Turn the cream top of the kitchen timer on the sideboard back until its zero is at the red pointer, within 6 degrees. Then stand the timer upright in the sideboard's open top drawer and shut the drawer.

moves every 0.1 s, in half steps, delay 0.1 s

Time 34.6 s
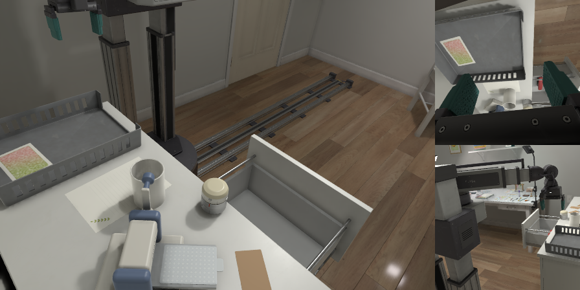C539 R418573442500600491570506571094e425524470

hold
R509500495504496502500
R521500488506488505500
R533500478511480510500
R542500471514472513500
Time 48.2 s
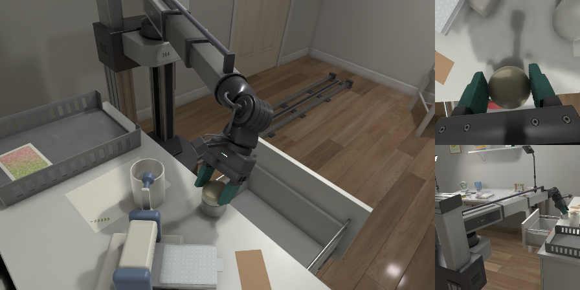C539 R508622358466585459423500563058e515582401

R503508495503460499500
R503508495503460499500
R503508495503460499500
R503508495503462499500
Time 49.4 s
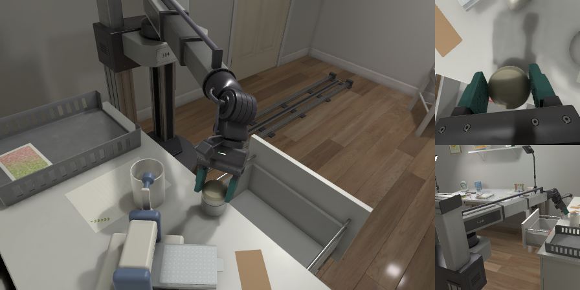C539 R509622358482585450405499533058e509582405

R506506492501466498500
R506506492501462498500
R506506492503460499500
R507506494503460499500
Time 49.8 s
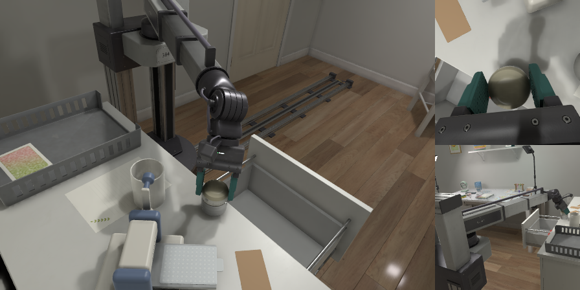C539 R510622357496585448400499507058e504581406

R507506494501460498500
R505508494501460498500
R505508494503460499500
R504508495503460499500
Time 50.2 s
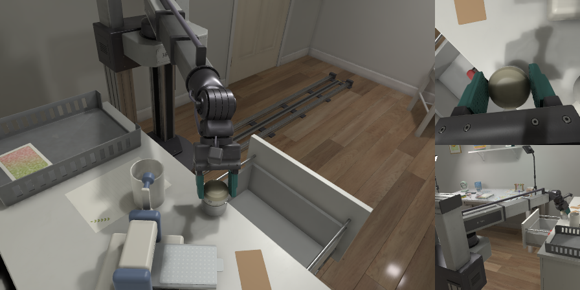C539 R511622357510585449402499479058e499582406

R504508495503460499500
R504508495503458499500
R504508495503458499500
R504508495503460499500
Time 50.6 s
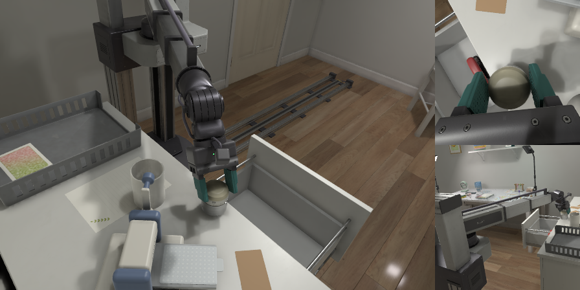C539 R512622358525585454412499452058e493582404

R504508495503460499500
R504508497503460499500
R504508497503460499500
R504508497504460502500
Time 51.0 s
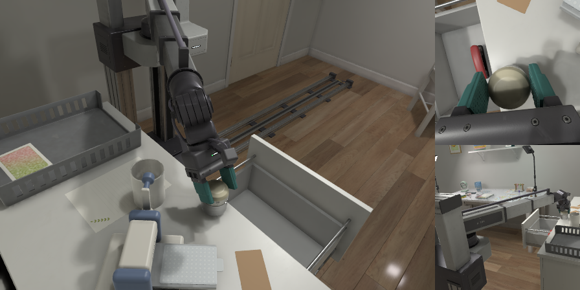C539 R512622358537585463429500429058e489582400

R502508496504458502500
R502508496504460502500
R504508495502464501500
R505506494502470501500
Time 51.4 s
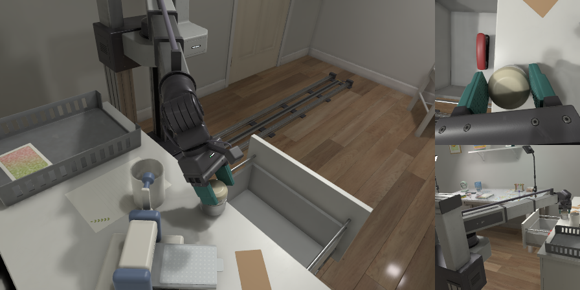C539 R512623359545586474451500413058e485582395

R505506494502480501500
hold
hold
hold
R505496494e503492495
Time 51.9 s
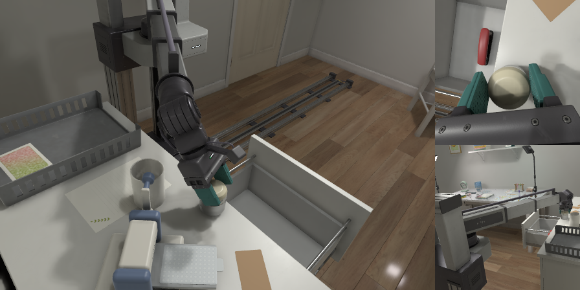C539 R512623359546586478458500409058e485581394

R505484494e503480495
R504472495e503470495
R499472502e498476499
R498486499
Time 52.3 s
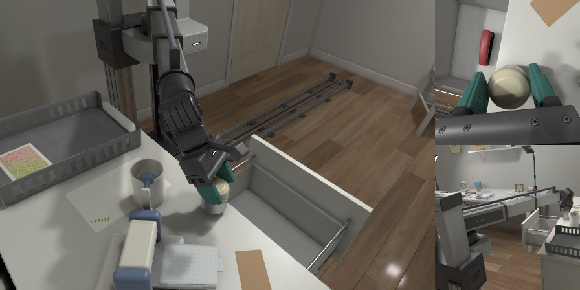C539 R513619358547586479458501409058e485577393

hold
hold
R499498502
hold
R501500503
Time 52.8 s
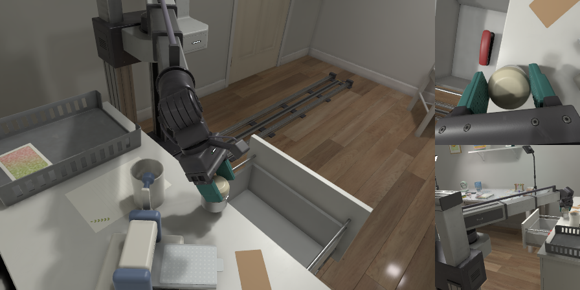C539 R513618358547586479458500409058e485576393

R520500509500504500500
R547500518500510500500
R573498528500514500500
R589498535500516500500
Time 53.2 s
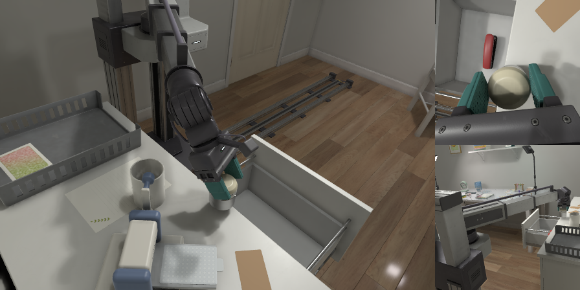C539 R522618362545586476453501412058e493576397

R599498540500518500500
R602498541500520500500
R604500542498520499500
R604500542498520499500
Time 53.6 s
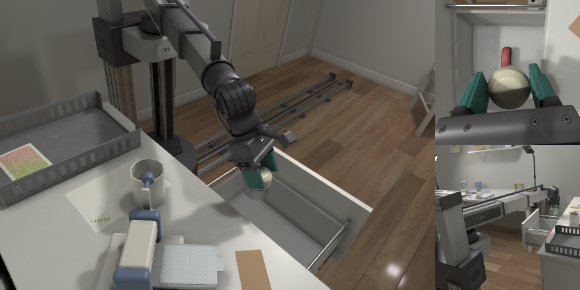C539 R540618369542586471442500418058e508576405

R600500540500520500500
R599498540500518500500
R585498535500516500500
R571498529501514498500
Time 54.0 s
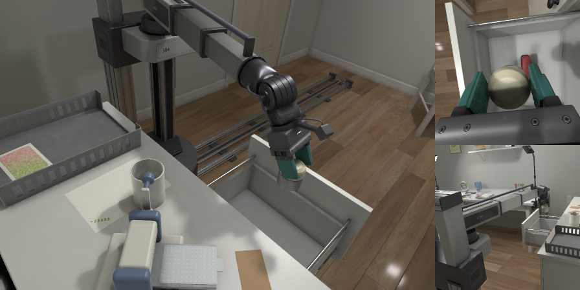C539 R563618378537586464430500428058e533577417

R542498518
R516498508500502500500
hold
hold
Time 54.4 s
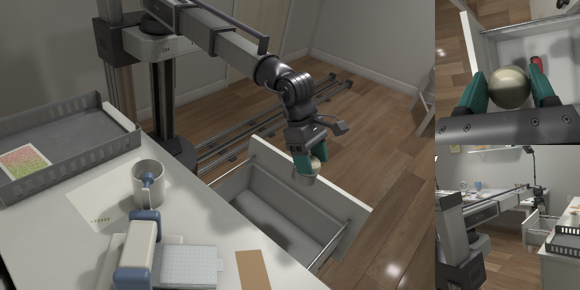C539 R569618380536586463428500431058e538576420

hold
R498502499
R498508499e498510499
R500516500e500518500
R500526500e500528500
R499534502e499536502
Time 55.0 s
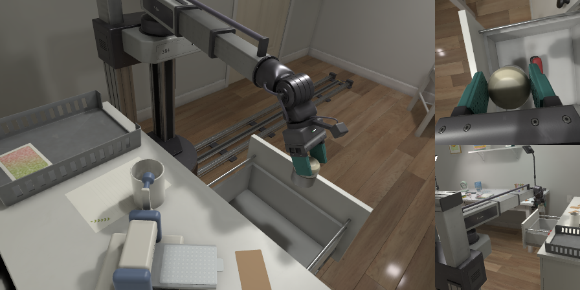C539 R569620380536586463428500431058e538580420

R499544502e501540498
R500552500e504544497
R500558500e504546495
R500556500e502546496
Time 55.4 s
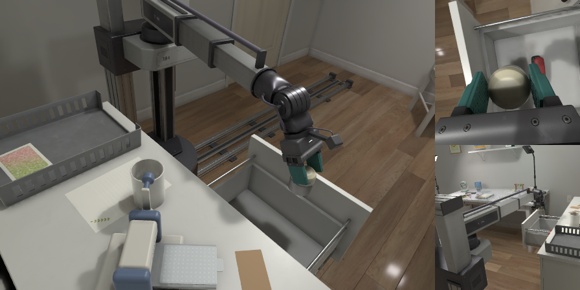C539 R569630380535586463428500431058e539589419

R499556502e501546498
R499554502e500544500
R499552502e500546500
R500554500e501544498
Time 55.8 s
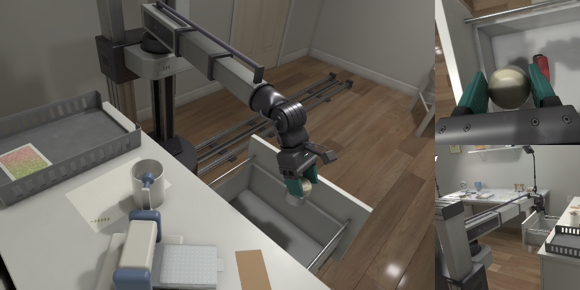C539 R569640380535586464428500431058e539599419

R500556500e501546498
R500556500e501546498
R499554502e500544500
R499554502e500546500
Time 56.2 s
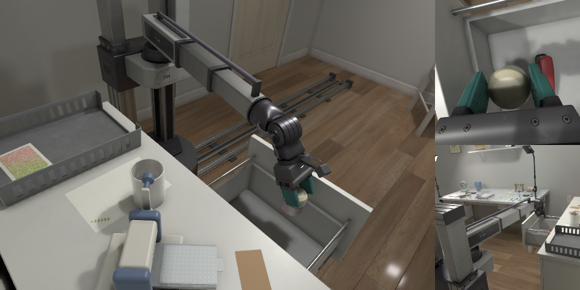C539 R569650380535586464428500431058e539609419

R500554500e500546500
R500552500e501544498
R498554499e501544498
R497556501e501546498
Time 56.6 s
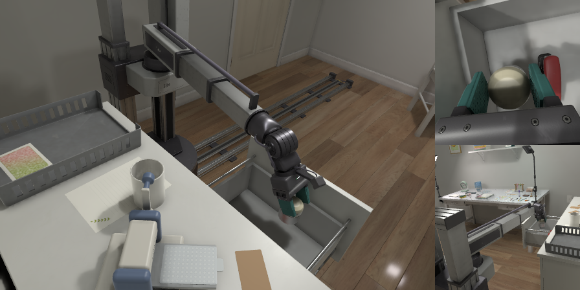C539 R569660380535586463428500431058e539619419

R500556500e501546498
R500552500e500546500
R500554500e500546500
R499554502e500546500
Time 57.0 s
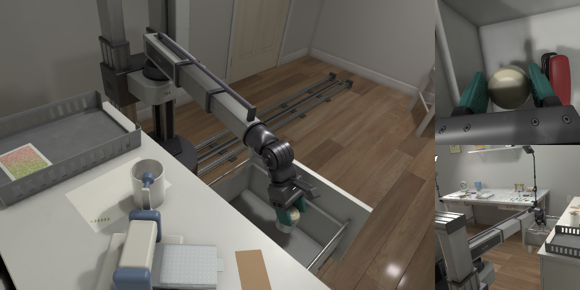C539 R569670380535586463428500431058e539629419

R499552502e500546500
R500546500e498546504
R500536500e496542503
R500524500e496528503
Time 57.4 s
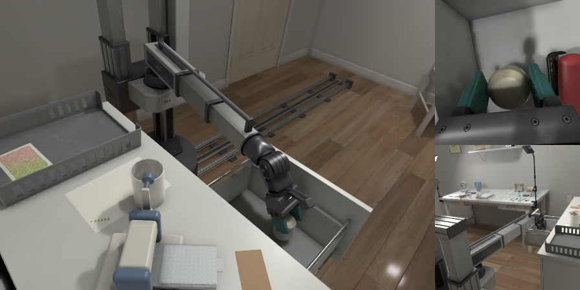C539 R569679380536586463428500431058e538639420

R499510502e500512500
hold
hold
R501504498502500501515
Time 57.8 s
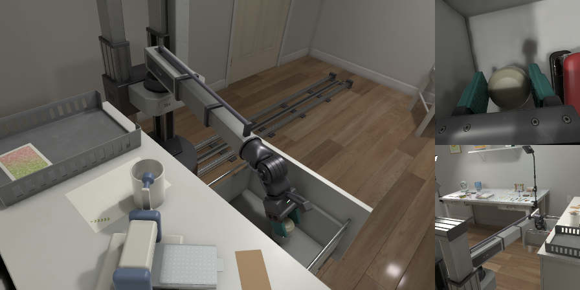C539 R569681380536585462428500431058e538640420

hold
hold
hold
hold
hold
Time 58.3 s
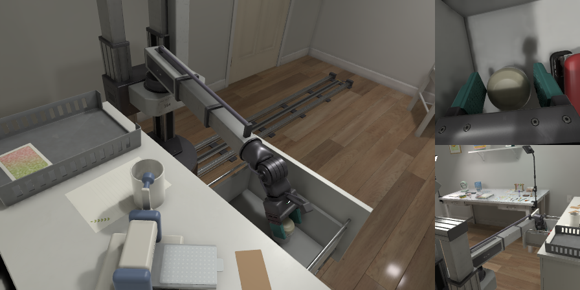C539 R569682380536586463428500431073e538640420

hold
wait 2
R500494500
R500484500e499484502
R500470500e499472502
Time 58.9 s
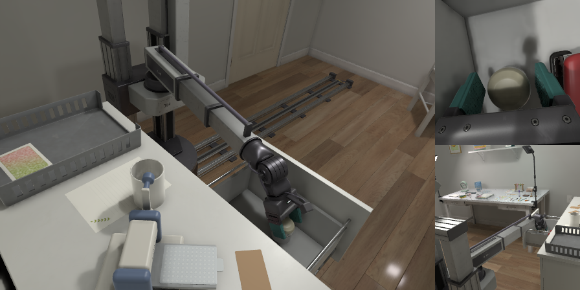C539 R569680380536586463428500431073e538639420

R500460500e499460502
R500450500e498456504
R500442500e495454506
R500440500500500500500e495454506
